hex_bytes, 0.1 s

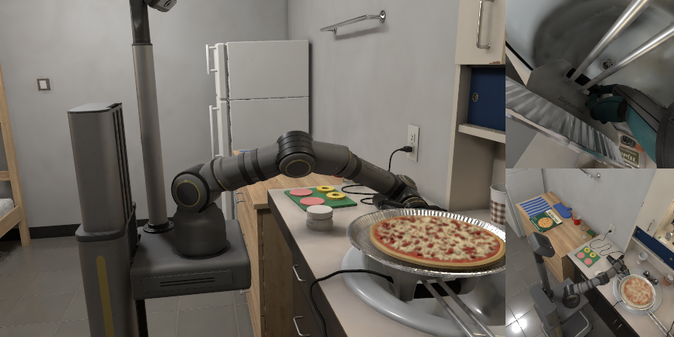R 365 367 827, -5 -32 -95, 19 93 -32, 0, tips 27 65 79, 25 93 102, 5 34 54. Base. Camera 493, -1 24 97, 100 3 0

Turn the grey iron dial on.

800800800800800800FFF800800800800800800800800800800800800
